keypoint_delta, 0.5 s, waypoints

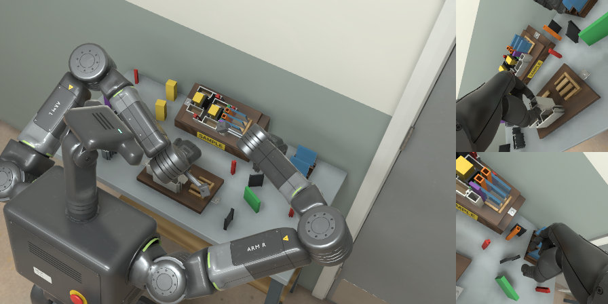R 171 1150 891, 0 100 0, 53 0 85, 22, tips 15 21 124, 15 73 125, 6 44 74, -10 40 66, -21 39 60. L -48 1157 862, -25 94 23, -56 5 -83, 5, tips 15 -32 124, 16 -59 125, 6 -45 63, -10 -43 56, -22 -42 51. Base. Camera 1277, 5 78 62, 100 -7 0

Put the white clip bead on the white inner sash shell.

R500501500498500497503500504t500501500i500500500m500500500r500500499l500499500 L505511496498500494488501488t502482494i503518493m500500500r500500500l501501500 B500500500
